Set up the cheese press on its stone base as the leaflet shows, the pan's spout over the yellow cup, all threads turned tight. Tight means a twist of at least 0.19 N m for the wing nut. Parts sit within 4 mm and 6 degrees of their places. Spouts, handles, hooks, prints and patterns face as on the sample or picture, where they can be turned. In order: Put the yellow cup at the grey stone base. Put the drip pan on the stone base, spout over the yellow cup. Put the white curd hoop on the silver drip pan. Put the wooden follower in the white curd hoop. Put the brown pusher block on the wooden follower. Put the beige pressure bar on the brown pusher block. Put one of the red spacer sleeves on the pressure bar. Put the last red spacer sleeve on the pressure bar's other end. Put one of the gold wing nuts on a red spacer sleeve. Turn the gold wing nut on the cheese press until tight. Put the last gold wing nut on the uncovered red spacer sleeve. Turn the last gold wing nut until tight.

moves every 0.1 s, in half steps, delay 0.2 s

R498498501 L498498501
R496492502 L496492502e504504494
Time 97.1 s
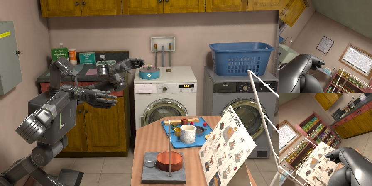C519 R461624621594515531532496405096t515488623i521606624m504606625r487607622l472604602e378639562 L492611710575509435438541433096t515512623i521394624m504394625r487393622l472396602e458659789

R495482503e507500501 L494482501e510510480
R492466502499500498500e512496501 L492468502499500498500e513510470
R494456501e510486502 L492456502e510502465
R494446501e505474506 L494446501e507494462
R496438502e505466506 L495436503e507486457
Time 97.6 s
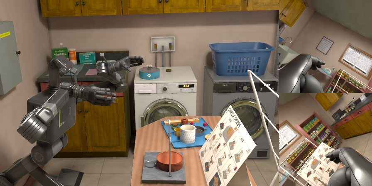C519 R460618621594515531532496405096t515488623i521606624m504606625r487607622l472604602e380638563 L491605711575508435438541433096t515512623i521394624m504394625r487393622l472396602e460660784

R498444501e501466506 L498444501e501484464
R498450501e498464505 L500450500e498482472
R498454501e497466503 L500454500e495480476
R498454501e497466503 L500454500e494478477
R500452500e498464505 L498452501e495478476
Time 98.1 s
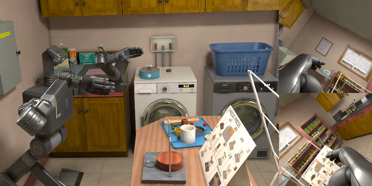C519 R460604621594515531532496405096t515488623i521606624m504606625r487607622l472604602e380629565 L491592711575508435438541433096t515512623i521394624m504394625r487393622l472396602e461656775

R500454500e497464503 L498454501e495478476
R500458500e497466503 L500458500e495480476
R500460500e499468503 L500460500e495480476
R500460500e500470504 L499460498e496480473
R500462500e502470504 L500460500e496482473
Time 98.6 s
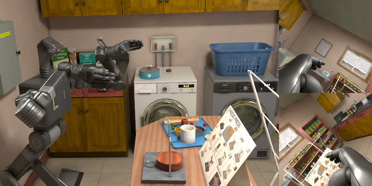C519 R460594621594515531532496405096t515488623i521606624m504606625r487607622l472604602e379620566 L491581711575508435438541433096t515512623i521394624m504394625r487393622l472396602e459650769

R500460500e502470504 L500460500e496484467
R498458501e504470505 L500458500e495484460
R498462501e503472503 L500462500e493488457
R500472500e503478501 L500472500e491498456
Re505492502 Le492510455
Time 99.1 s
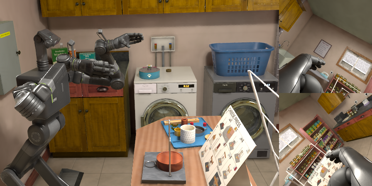C519 R461584621594515531532496405096t515488623i521606624m504606625r487607622l472604602e380613566 L492571710575508435438541433096t515512623i521394624m504394625r487393622l472396602e458646760

L500496500500500500500e496512467
R499500503501500502500 Le500506485
hold
R497494503500500500500
hold
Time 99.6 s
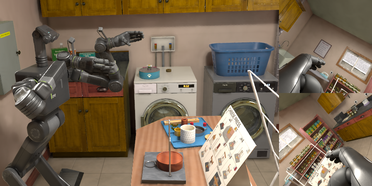C519 R461583621594516531532497405096t515488623i521606624m504606625r487607622l472604602e381612567 L492570710575508435438541433096t515512623i521394624m504394625r487393622l472396602e457648754

B501500500
B507498497
B518495494
B529492490
L512502492501500502500 B539490486
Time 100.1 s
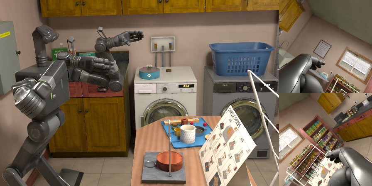C519 R461582619594515530531496405096t515488623i521606624m504606625r487607622l472604602e382612565 L493569709575508434437541434096t515512623i521394624m504394625r487393622l472396602e460648751

B548488483
B553486481
B557484480
B558484479
B557484479
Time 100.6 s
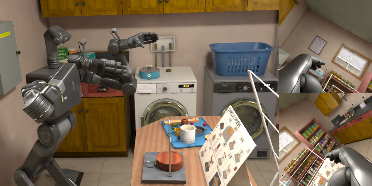C519 R481583598596516524525496403096t515488623i521606624m504606625r487607622l472604602e396612549 L518570685570509429433541438096t515512623i521394624m504394625r487393622l472396602e486648731

B553485481
B549487483
B543489485
B533492488
B522494492
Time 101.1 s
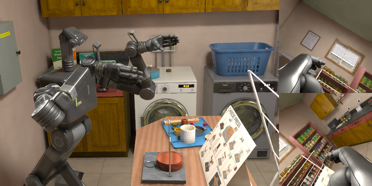C519 R497583573597516517518497402096t515488623i521606624m504606625r487607622l472604602e410611531 L540570658565509425429541443096t515512623i521394624m504394625r487393622l472396602e511648706

B511497496
hold
hold
hold
hold
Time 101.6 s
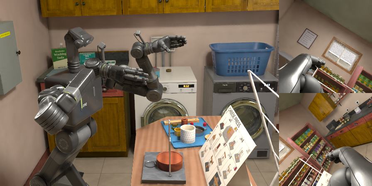C519 R499582569598515516517496401096t515488623i521606624m504606625r487607622l472604602e412611527 L543569653564508424428541444096t515512623i521394624m504394625r487393622l472396602e517647701

hold
hold
hold
hold
hold
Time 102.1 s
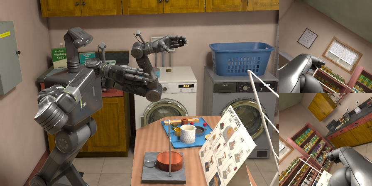C519 R501583568597516516517497401096t515488623i521606624m504606625r487607622l472604602e413612527 L545570652564509424428541444096t515512623i521394624m504394625r487393622l472396602e517648701

hold
hold
hold
Li501500500r500513502l500503502
Li502500500m501500500r501546492l502524507
Lm502500500r502561468l506556494
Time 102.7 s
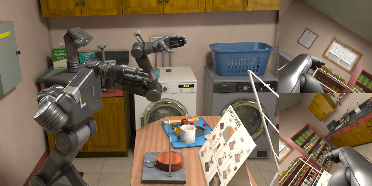C519 R500583568597516516517496401096t515488623i521606624m504606625r487607622l472604602e413612527 L544570652564509424428541444096t515512623i521394624m504394625r487393622l472396602e517648701

Li502500500r502551450l507561465
Lr501521456l504539454
Lr501505475l502511464
Ll500500488
Lr501500495l501500497
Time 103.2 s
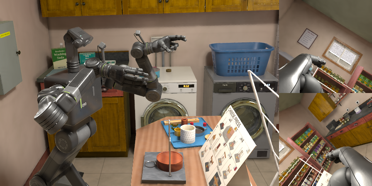C519 R500583568597516516517496401096t515488623i521606624m504606625r487607622l472604602e413612527 L544570652564509424428541444096t515512623i524395624m506394625r489460573l478462569e517648701

L499500503r500500498l501500498
L503506501504500500500
L508518498513500500500
L514532498523502502500e495516513
L521544497530502504500l500499499e491524515
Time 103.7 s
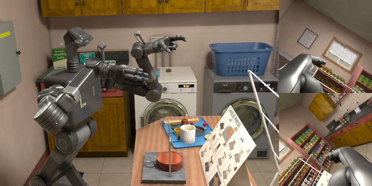C519 R500583568597516516517496401096t515488623i521606624m504606625r487607622l472604602e413612527 L545571652564510424428542445096t515512623i524395624m506394625r490460566l479462561e517648702

L525558497538504502500e489530523
L530570497545504501500e486534533
L531584501552506502500e482538537
L532594503558510502500e477540541
L530606508564514501500e474542549
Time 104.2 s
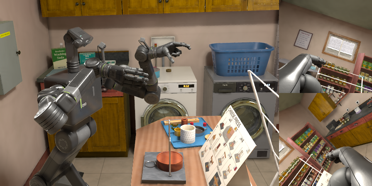C519 R500583568597516516517496401096t515488623i521606624m504606625r487607622l472604602e413612527 L551586651562535430426555462096t515512623i524395624m506394625r490460566l479461560e514656709

L527614512566518500500e472542553
L521618517568522499500e466540555
L517622523570526499500e463538559
L511624528569530497500e459534563
L506624532566534496500e457532564
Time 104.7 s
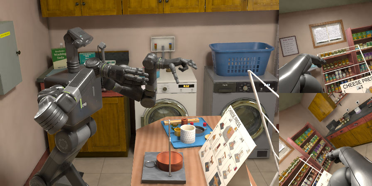C519 R500582568597516516517496401096t515488623i521606624m504606625r487607622l472604602e413612527 L558616654553570451424564509096t515512623i524395624m506394625r490460566l479461560e506666722

L500622538566538494500e453526566
L495618542563540493500e452522564
L492608544558542491500e452514564
L488602545553544491500e453510561
L484596547549544491500e453504561
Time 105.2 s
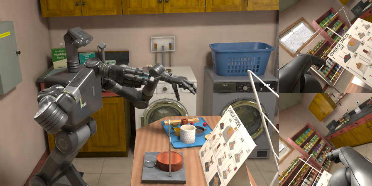C519 R500582569597516516517496401096t515488623i521606624m504606625r487607622l472604602e412612527 L559648664547586481439547564096t515512623i524395624m506394625r490460566l479461560e494673738

L483586545541544490500e456498558
L482574541537544489500e458494552
L483566539533540489500e463490548
L482556537528538489500e467488544
L482548533524534489500e470488540
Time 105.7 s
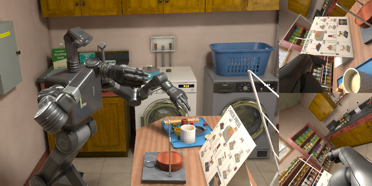C519 R500582569597515516517496401096t515488623i521606624m504606625r487607622l472604602e412611527 L555670676550586495473521594096t515512623i524395624m506394625r490460566l479461560e483672752

L485540529520532491500e474486534
L489532523515526491500
L490526520512522492500
L490520516510518493500
L492514512507514497500
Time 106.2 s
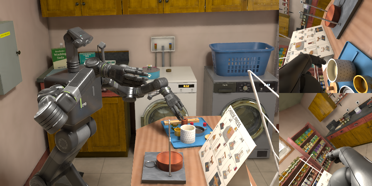C519 R500582569597515516517496401096t515488623i521606624m504606625r487607622l472604602e413612527 L552681683557582496501505600096t515512623i524395624m506394625r490460566l479461560e477669760

L496508506505508497500
L497504503502504499500
L498500501
hold
hold
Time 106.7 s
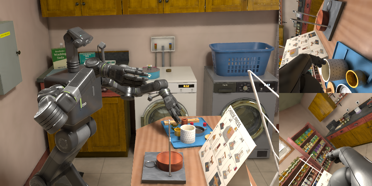C519 R500582569597516516517496401096t515488623i521606624m504606625r487607622l472604602e412612527 L551684686559581494509500600096t515512623i524395624m506394625r490460566l479461560e475668763

hold
L499498498
L499496498
hold
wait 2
L497520499t500495501i500509501m500506500
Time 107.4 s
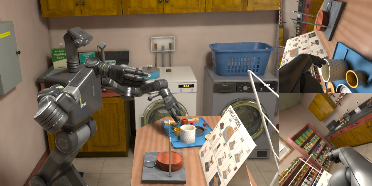C519 R500582569598516516517496401096t515488623i521606624m504606625r487607622l472604602e413612527 L551684686559581494509500600096t515512623i524395624m506394625r490460566l479461560e476668762

L496540502t500489501i500514501m500511500
L496550502t500489501i500514500m500512500
L498544501t500487500i500511500m500512500
L498540501t500493500i500505500m500510500
L500540500t500494500i500503500m500505500
